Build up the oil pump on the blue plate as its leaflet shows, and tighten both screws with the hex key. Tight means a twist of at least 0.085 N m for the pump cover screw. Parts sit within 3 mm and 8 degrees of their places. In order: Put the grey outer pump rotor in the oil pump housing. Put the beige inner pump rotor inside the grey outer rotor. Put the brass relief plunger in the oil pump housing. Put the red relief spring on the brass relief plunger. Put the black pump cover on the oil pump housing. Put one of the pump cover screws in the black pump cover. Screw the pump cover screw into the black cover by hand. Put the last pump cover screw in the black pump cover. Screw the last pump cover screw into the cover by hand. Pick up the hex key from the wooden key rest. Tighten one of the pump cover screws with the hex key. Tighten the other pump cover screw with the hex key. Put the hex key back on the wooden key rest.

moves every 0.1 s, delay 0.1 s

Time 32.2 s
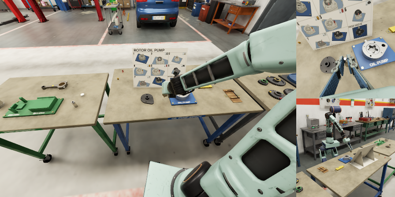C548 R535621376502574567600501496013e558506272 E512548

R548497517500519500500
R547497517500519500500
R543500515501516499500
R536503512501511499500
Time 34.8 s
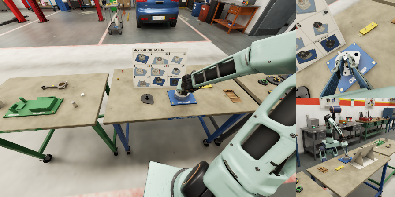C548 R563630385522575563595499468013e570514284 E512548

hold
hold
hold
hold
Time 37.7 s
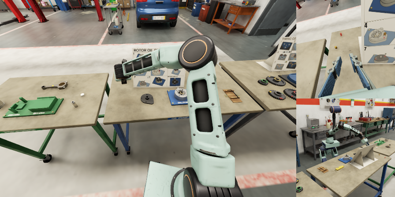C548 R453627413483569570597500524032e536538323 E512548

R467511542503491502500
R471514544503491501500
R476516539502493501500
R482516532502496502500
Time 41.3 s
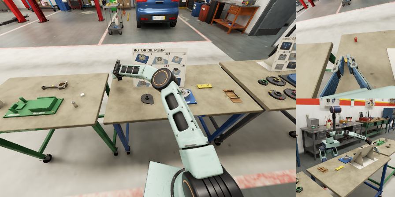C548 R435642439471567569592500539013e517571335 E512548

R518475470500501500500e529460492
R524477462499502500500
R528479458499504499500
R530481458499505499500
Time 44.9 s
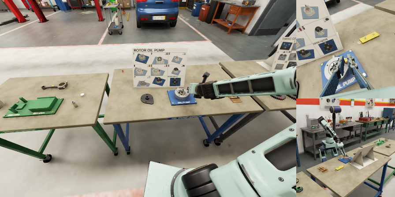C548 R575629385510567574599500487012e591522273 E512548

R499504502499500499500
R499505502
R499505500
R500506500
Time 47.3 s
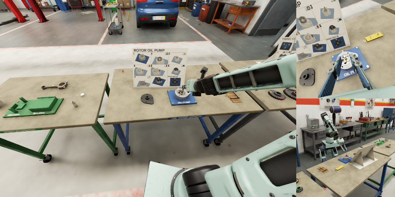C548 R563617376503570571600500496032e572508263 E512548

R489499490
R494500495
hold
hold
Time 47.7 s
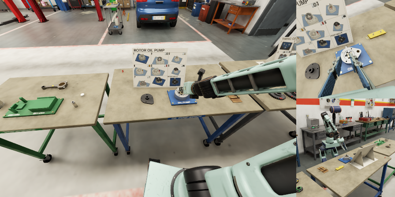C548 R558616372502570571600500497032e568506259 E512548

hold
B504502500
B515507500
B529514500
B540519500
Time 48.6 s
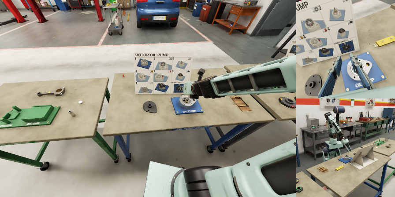C548 R558616371501570571600501498032e568506259 E512548

R501499498500500500500
hold
hold
hold
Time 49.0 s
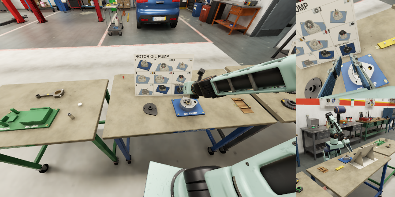C548 R558616372501571571600500498032e568506259 E512548

hold
R495500502
R488500504
R477500506
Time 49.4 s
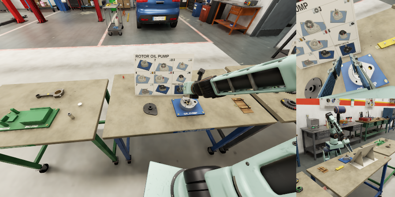C548 R558616372501571571600501498032e567506260 E512548

R466499507
R456498507500499500500
R448498506500497500500
R446498505500497500500
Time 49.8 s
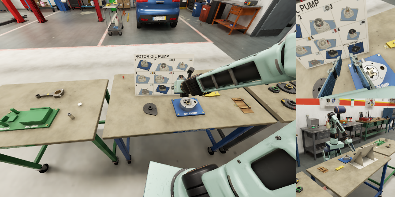C548 R541616375501571571600500499032e558505266 E512548

R446497504500497500500
R445496504500496500500e494503518
R445496504500496501500
R446497504500496501500
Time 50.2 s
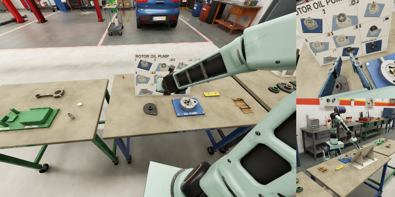C548 R520615377498571571600500503032e554505272 E512548

R445497504501496500500
R445496506501496500500
R447496509500496501500
R447497513500496501500e492517537
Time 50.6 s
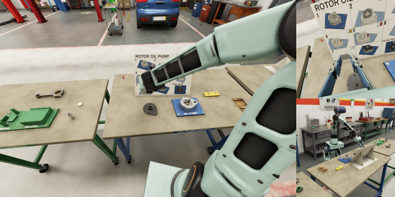C548 R497614379495571571600499508032e552509284 E512548

R448497517500496501500e489520539
R450497522500496501500e485522538
R454497527501496501500e483523535
R459498533501496501500e482526534
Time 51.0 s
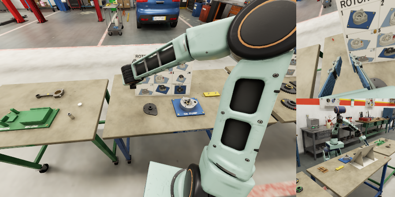C548 R472613388490571569599500514032e545520305 E512548

R463498539501496501500e482528532
R470499545501496501500e484529530
R476499549501496501500e485530528
R482501552502497501500e486532527
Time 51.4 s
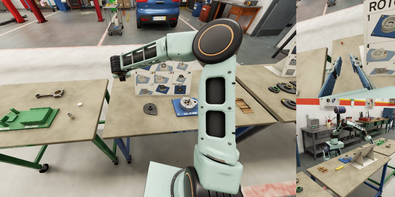C548 R458613402487572569598500519032e539529315 E512548

R486504553502497501500
R488509553502496501500
R488515552502496501500
R490525546502496501500
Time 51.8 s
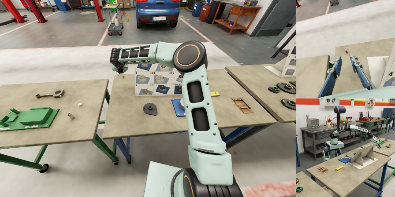C548 R449617427483572568597500525032e529550329 E512548

R492532539502497501500
R495534529502498501500
R497533518
R500524510502499500500
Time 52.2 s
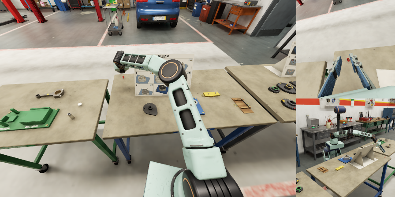C548 R446632441480572567596500528032e522566334 E512548

R500514506
R501505503
R501501501
hold
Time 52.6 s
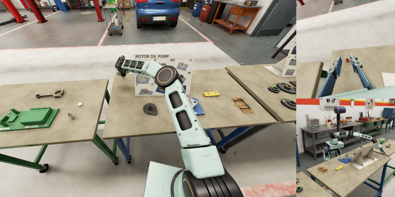C548 R445638443480571567596500529032e521569335 E512548

hold
R500503502
R500506503
R500510504
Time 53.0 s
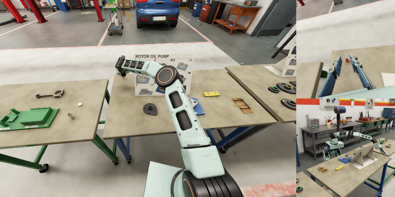C548 R445638443480571568596500529032e521570335 E512548

R500511505
R499510504
R499507503
hold
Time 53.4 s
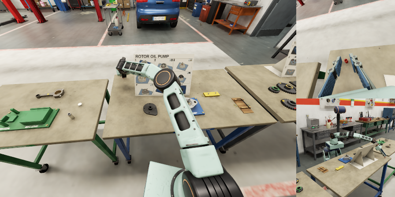C548 R445642445480571568596500529032e519573335 E512548

hold
R500500500
hold
R500500500500500501477
hold
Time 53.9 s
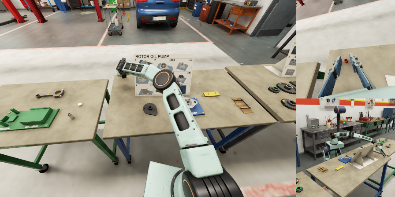C548 R445643445480571568596500529032e519573336 E512548

hold
R500500500
hold
hold
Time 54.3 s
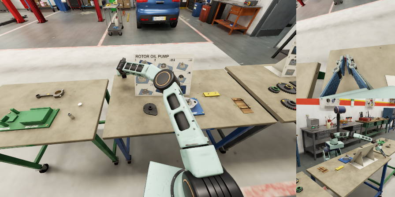C548 R445643445479571568596501529007e519573336 E512548

hold
hold
R500500500500500500525
hold
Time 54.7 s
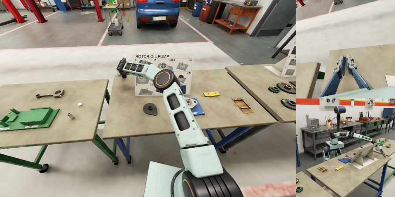C548 R445643445479571568596501529009e519573336 E512548

hold
hold
hold
hold
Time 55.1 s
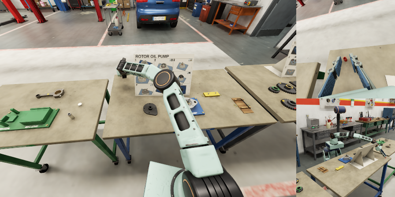C548 R445643445479571568596501529032e519573336 E512548

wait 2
R498502502
R496503504
R495504506
R497504506
R498503503
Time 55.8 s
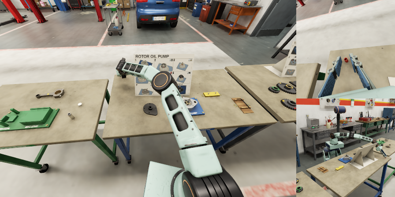C548 R444644447479571568596500529032e517576336 E512548

hold
hold
hold
R500500501500501500477
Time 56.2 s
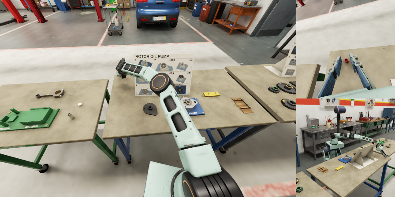C548 R443645447479571568596501529032e516578335 E512548

hold
hold
hold
hold
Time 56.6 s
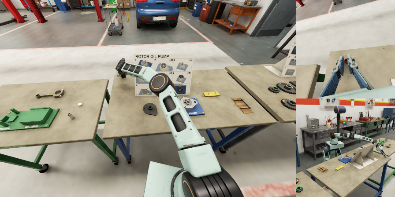C548 R443645448479571568596501529012e515578335 E512548

hold
R500500500500500500497
R500500500500500500497
R500500500500500500505
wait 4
R500494499
R501487498
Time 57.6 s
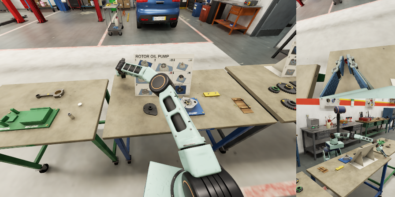C548 R443645447479571568596500529012e515577335 E512548

R503477493
R504470487
R506466474
R509469463
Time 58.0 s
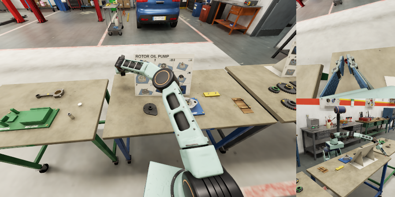C548 R445634443480570568596500528012e522565334 E512548

R512474455499501499500
R514481450498502499500
R515487448498503499500e522460480
R516490448499503499500e520464479
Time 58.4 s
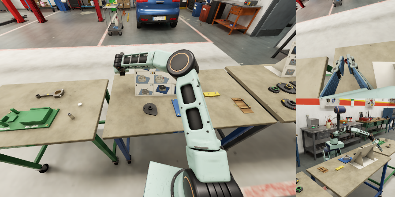C548 R449624427481570569596500527012e531548328 E512548

R518491449499503500500
R521491450498503500500
R527493454498503499500
R532494458499503499500
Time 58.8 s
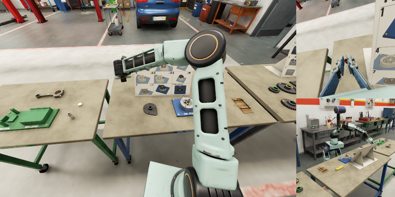C548 R459619402484570570598501522012e541529315 E512548

R538493462499503499500
R542493465499503499500
R544494470499503499500e519474461
R547494474499503500500
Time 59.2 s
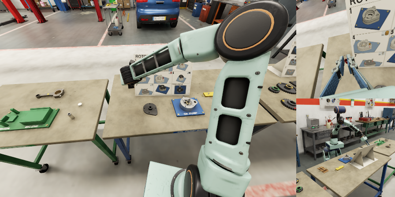C548 R473616388487570570598500519012e547519302 E512548

R550494478499503500500
R550494481499503499500
R550495484499503499500
R552495486499503499500e488483449
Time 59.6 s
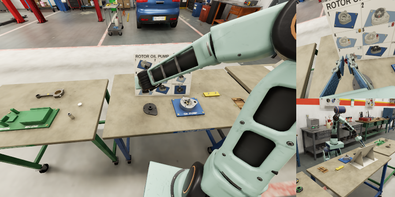C548 R495612378489570571599501514012e552508282 E512548

R553495489499503500500
R550496491500503500500
R535498493500503499500
R521501495499502499500
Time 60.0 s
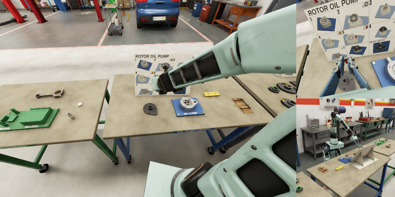C548 R516609373492570571599501511012e544501261 E512548

R512502496
R511501497499501500500e492499496
R511500499e494499497
R509500499e500500498
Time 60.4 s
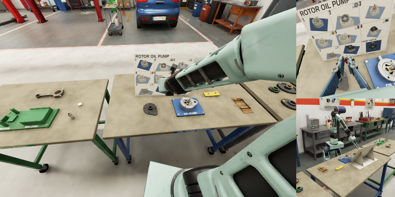C548 R523609371493571571600501509012e539501258 E512548

R510499499500501500500e506500498
R510499499e509500497
R509499499
R510499499
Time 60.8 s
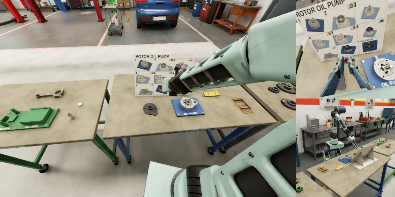C548 R528609370494571570600501508012e542501256 E512548

R512499498500501500500
R527499496500502500500
R545498494500503500500
R554499492500503500500
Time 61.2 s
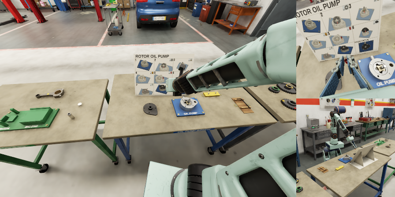C548 R535609369495571571600500506012e546501255 E512548

R554501492
R553505493500503499500
R554509494500504500500
R550515494500503500500
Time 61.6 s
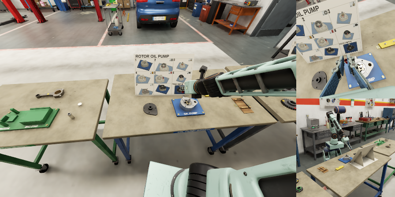C548 R561610365498571571600501502012e564504249 E512548

R547522494500503499500
R535528495
R523530496500502499500
R512525498
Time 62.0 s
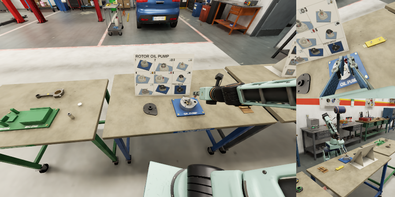C548 R577619363500571571600501499012e580511248 E512548

R504517499500501500500
R500509500
R500503500
hold
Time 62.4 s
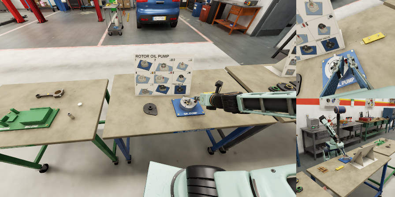C548 R580627362501571571600501498012e591518249 E512548

hold
hold
R500500500
R500502500
R499504501
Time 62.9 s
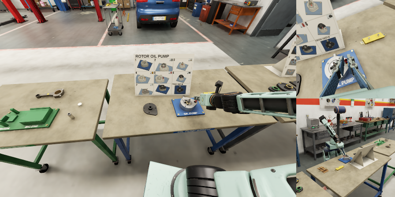C548 R580627362501571571600500498012e591518250 E512548

R499505501
R499506501
R500506500e505503504
R500505500
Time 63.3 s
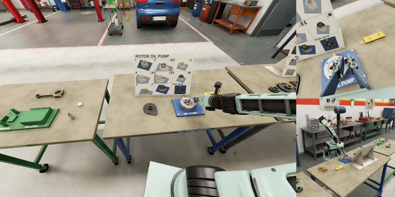C548 R580630363501571571600501498012e594520251 E512548

R500505500
R500506500
R500504500
R500502500
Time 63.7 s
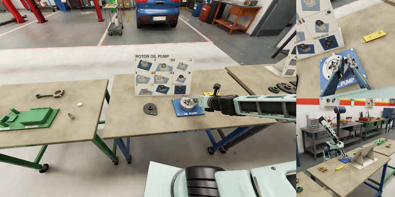C548 R580632363501571571600501498012e596521252 E512548

hold
hold
hold
R500500500500500500511
hold
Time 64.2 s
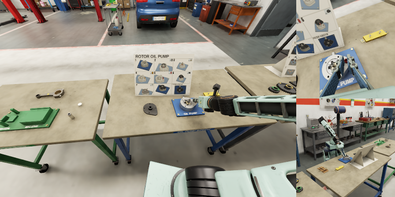C548 R580633363501571571600500498012e596522252 E512548

hold
hold
hold
hold
R500495500
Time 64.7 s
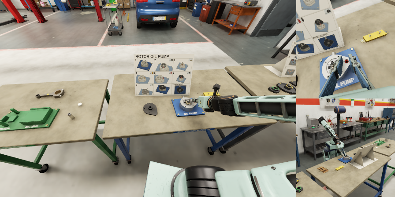C548 R580633363501571571600500498023e596522252 E512548

R500489500
R497479500500502498500
R493473499500506495525
R485475499499512491500e441467509
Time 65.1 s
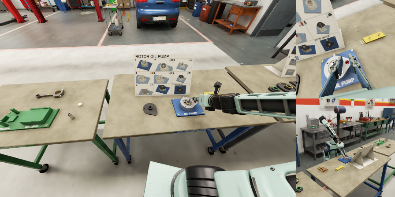C548 R579628363503571571600500497023e590517251 E512548

R480481498498517488500e433470520
R478484498498519486500e427476525
R478487497499518487500
R479492498500515489500
